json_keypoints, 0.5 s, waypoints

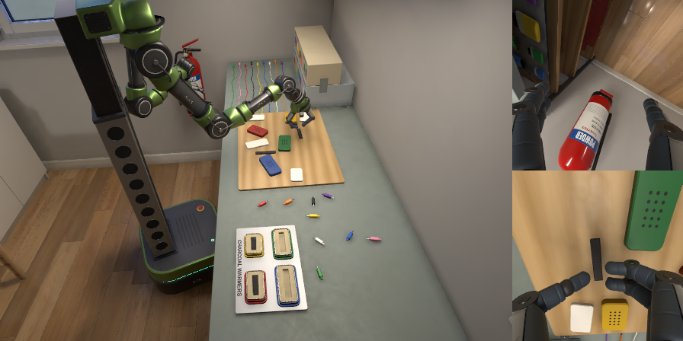R 663 -182 911, 0 0 -100, -95 32 0, 18, tips 0 -18 130, 12 17 131, -12 17 131. L 282 428 865, 33 34 -88, -94 6 -33, 126, tips 0 75 145, 12 -74 147, -12 -74 147. Base. Camera 21 -1331 1813, 25 70 -67, 92 -38 -6
{"right": {"points": [662.7, -182.3, 1030.9, 680.9, -188.5, 910.9, 645.3, -176.3, 910.8], "thumb": [0.0, -17.8, 129.6], "index": [11.5, 17.4, 130.8], "middle": [-11.5, 16.6, 130.8]}, "left": {"points": [241.9, 386.3, 970.2, 213.1, 432.1, 840.5, 350.6, 423.1, 889.2], "thumb": [0.0, 75.2, 145.4], "index": [11.5, -74.1, 146.5], "middle": [-11.5, -74.1, 146.5]}, "base": [0.0, 0.0, 0.000]}

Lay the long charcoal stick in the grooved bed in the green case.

{"right": {"points": [663.2, -183.3, 991.6, 685.0, -191.0, 871.6, 641.9, -175.8, 871.5], "thumb": [0.0, -21.8, 129.6], "index": [11.5, 20.4, 130.8], "middle": [-11.5, 20.6, 130.8]}, "left": {"points": [241.8, 386.3, 970.2, 213.0, 432.1, 840.5, 350.5, 423.1, 889.2]}}
